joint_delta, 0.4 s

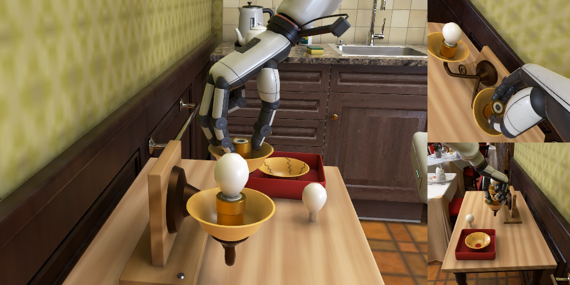R joints -41 10 109 -15 28 4, 521 408 160, 0 0 -100, 81 58 0, 30, tips 20 40 176, 34 91 178, 9 92 178, -14 60 80, -31 60 72. Torso joints 456. Camera 332 1119 413, 30 -90 -33, -95 -32 1

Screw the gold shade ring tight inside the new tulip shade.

R439513483184620940485t503521494i498489497m500491496r500500500l501500500
